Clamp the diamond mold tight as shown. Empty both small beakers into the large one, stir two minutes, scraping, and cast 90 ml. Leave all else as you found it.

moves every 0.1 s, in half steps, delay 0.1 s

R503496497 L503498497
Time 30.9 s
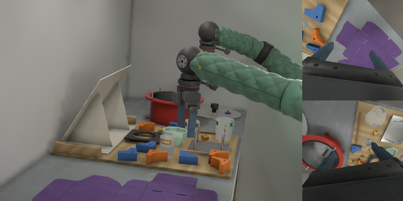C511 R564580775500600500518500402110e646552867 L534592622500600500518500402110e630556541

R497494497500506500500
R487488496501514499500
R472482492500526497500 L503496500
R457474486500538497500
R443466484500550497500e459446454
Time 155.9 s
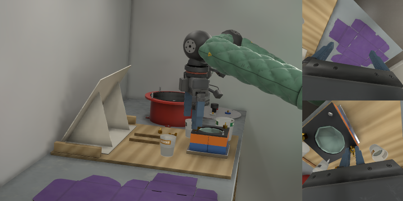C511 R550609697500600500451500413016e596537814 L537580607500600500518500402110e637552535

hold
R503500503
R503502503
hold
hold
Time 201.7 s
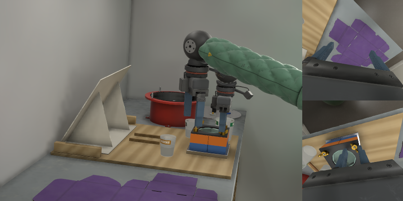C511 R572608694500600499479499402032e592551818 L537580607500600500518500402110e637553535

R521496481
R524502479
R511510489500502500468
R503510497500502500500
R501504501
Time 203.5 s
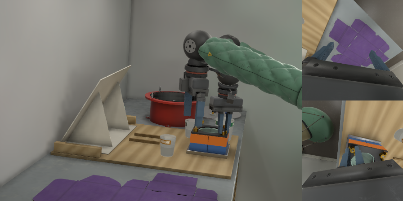C511 R574610691500600500401500488015e594542815 L537580607500600500518500402110e637553535

R501500501500612500500
R501500501501612501500e507470484
R501500501501612501500
R501500501500610500500e510466482
R501500501500612500500
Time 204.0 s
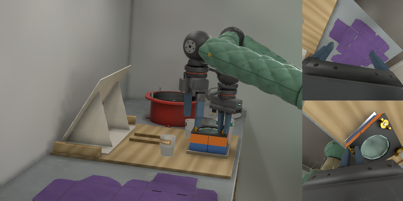C511 R574610691500600501434499576015e598533813 L537580607500600500518500402110e637553535

R501500501500616500500
R501500501500610500500e511466480
R501500501500586500500
R500500503500562500500
R501498501500496500500
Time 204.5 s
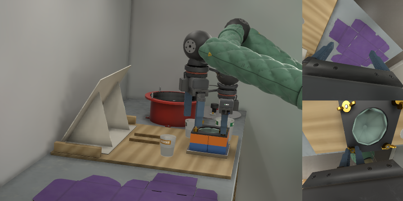C511 R574610691500600500517500599016e602524810 L537580607500600500518500402110e637553535

hold
hold
hold
hold
R501498501499500501513
hold
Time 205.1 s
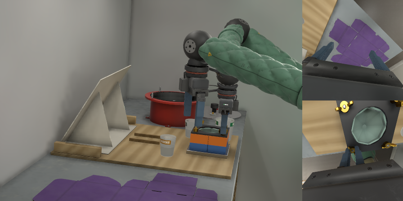C511 R574610691501600500515500599015e602524811 L537580607500600500518500402110e637553535

hold
hold
hold
R503486500
R503476500e498494490
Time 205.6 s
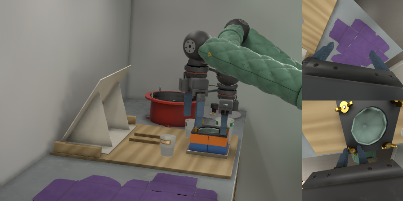C511 R574610691500600500515500599028e602525811 L537580607500600500518500402110e637553535

R503462500e503488491
R501456501
R501460501
R501470501
R503482500 L501498501
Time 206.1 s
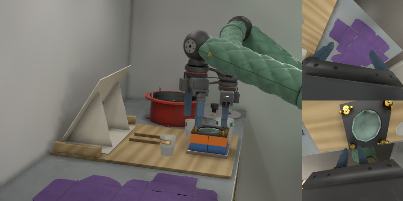C511 R574602691500600500515500599028e604521812 L537580607500600500518500402110e637552535

hold
R501496501
hold
hold
B497506500
B491518500
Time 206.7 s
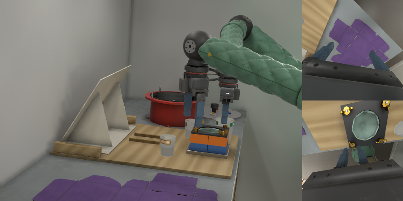C511 R574600691500600500515500599028e605521812 L537580607500600500518500402110e637552535

B483532499
B477543499
B474549500
B474551500
B477545500
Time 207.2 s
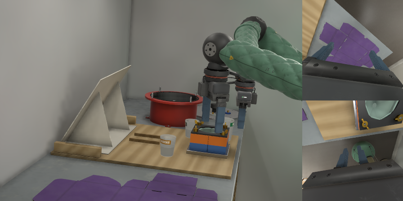C511 R588600674500600500515500599028e617520797 L551579590500600500518500402110e649552520

B482534500
B489520501
hold
hold
hold
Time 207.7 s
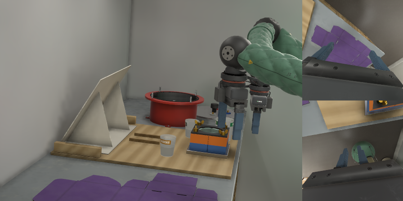C511 R596600664500600500515500599028e627521785 L558580580500600500518500402110e658552508

hold
hold
hold
hold
hold
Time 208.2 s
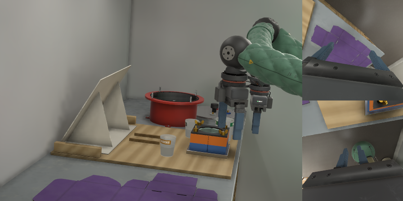C511 R596600663500600500515500599028e627521784 L559580579500600500519500402110e659552507

R493500518500494506500
R482500536502486510540
R471500558502478516540
R461502577500470520540e522534563
R454504590499466524536e532544582
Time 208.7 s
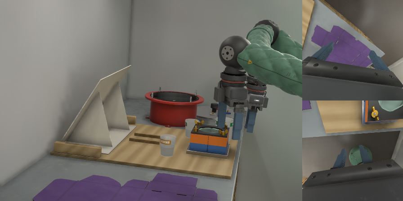C511 R591601672492600500504500600051e629523790 L559580579500600500518500402110e659552508

R447504597497462528500e538556590
R449504595497462528500e542566594
R447504594495462528500e546574593
R449504592493462527500e552584596
R447502591490462527500e557588593
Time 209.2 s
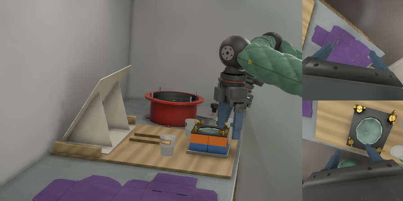C511 R578602696470595490471501596077e641537815 L559580580500600500518500402110e659553508

R450502591489462526500e563592587
R453500588488464524500e566592579
R453500588486462526500e567596571
R451500587485462524500e564590560
R453500585483462523500e561578549
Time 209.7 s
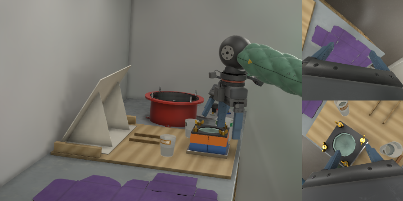C511 R565604719457584468440500580077e660561838 L559580580500600500518500402110e659553508

R454500587482462521500
R457500584480464520500
R458502582480464517500
R464514571482468513500
R474526555485476510500
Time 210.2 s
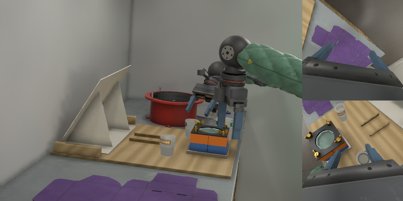C511 R553605742459569441418500557077e676580849 L559580580500600500518500402110e659553508

R486532531490486507500
R496530513
R501516499
R503504497
hold
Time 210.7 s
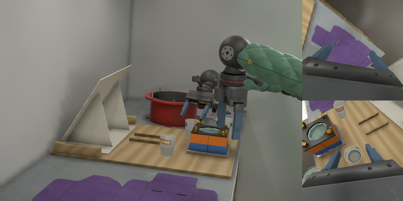C511 R550612748462564433413500549077e679585850 L558580580500600500518500402110e659553507

hold
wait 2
R503496494
R503496494500498500500
hold
hold
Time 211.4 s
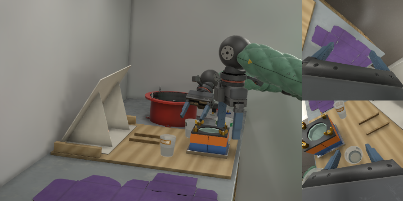C511 R550612747463564433413500549077e678585850 L558580580500600500518500402110e659553508

hold
R504512496
R504530493501500501500
R504548496
R503552497
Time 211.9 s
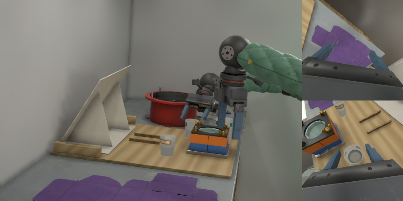C511 R550616747463564433413500549077e678585850 L559580580500600500518500402110e659553508

R504550499e490498496
R503536497500500500471
R501516499
hold
R503498500
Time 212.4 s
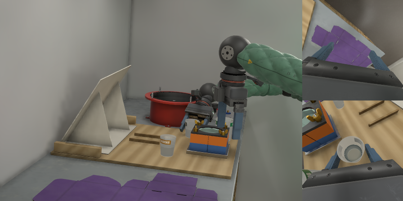C511 R550627747463564433413500549062e678586850 L558580580500600500518500402110e659553507

hold
hold
R503496497
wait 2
R501476499
R501454499
R504428499500502500500
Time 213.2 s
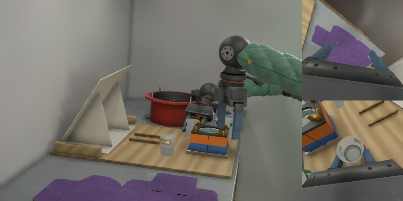C511 R550626747463564433413500549052e678586850 L558580580500600500518500402110e659553508

R510416498501504499500
R523412497501510493500
R535422495501516484500
R551440494503522477500
R559460497504528473500
